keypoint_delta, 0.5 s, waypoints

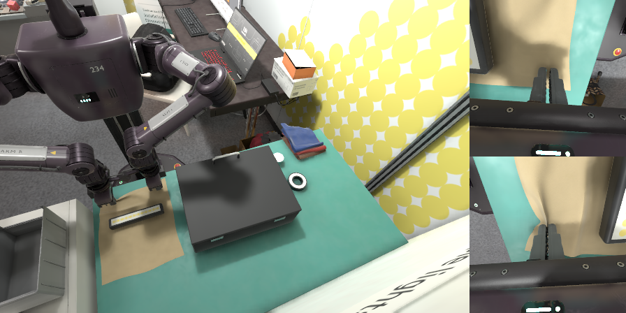R -418 835 364, -5 100 -2, 37 0 -93, 1. L -258 829 429, 0 100 0, -36 0 93, 4. Base. Camera 848, 5 82 58, 100 -6 0

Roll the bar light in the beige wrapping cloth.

R499502500502499495499499504 L499505502490499529511500473 B500500500
